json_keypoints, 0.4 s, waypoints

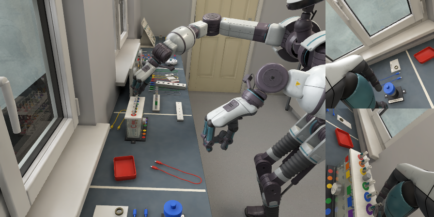R 894 24 183, 31 -9 -95, 56 82 11, 0, tips 21 43 153, 24 72 155, 9 55 83. L 525 626 307, 0 1 -100, -93 -38 0, 15, tips 22 -34 153, 23 -83 155, 9 -54 93. Base. Camera 643 1279 777, 8 -88 -48, -99 -11 4
{"right": {"points": [856.9, 34.6, 296.6, 888.6, 15.6, 182.0, 899.9, 32.0, 184.1], "thumb": [21.5, 42.9, 152.9], "index": [24.3, 71.5, 155.2], "middle": [8.6, 54.6, 83.4]}, "left": {"points": [524.5, 625.1, 427.5, 508.8, 619.3, 307.4, 540.8, 632.3, 307.6], "thumb": [21.5, -33.7, 153.1], "index": [23.0, -82.9, 155.1], "middle": [8.6, -54.3, 92.8]}, "base": [0.0, 0.0, 0.000]}

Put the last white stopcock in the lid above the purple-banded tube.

{"right": {"points": [857.8, 34.6, 296.8, 887.2, 13.6, 181.7, 901.2, 34.0, 184.2], "thumb": [21.4, 39.5, 152.9], "index": [23.8, 75.6, 155.1], "middle": [8.6, 54.5, 84.3]}, "left": {"points": [524.5, 625.1, 427.5, 508.5, 619.2, 307.4, 541.0, 632.4, 307.6], "thumb": [21.2, -33.3, 153.1], "index": [23.1, -83.0, 155.0], "middle": [8.6, -54.2, 92.8]}, "base": [0.0, 0.1, 0.000]}
